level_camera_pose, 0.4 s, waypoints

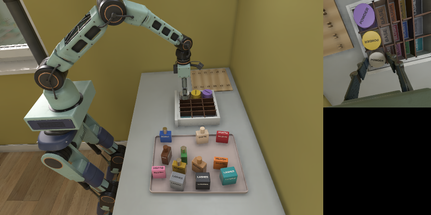R 55 696 920, 0 100 0, -4 0 -100, 61. Base. Camera 1589, -6 65 76, 100 10 0
R514674480500600500496500400061 B500500500

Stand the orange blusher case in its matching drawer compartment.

R516662471501600500494500400030
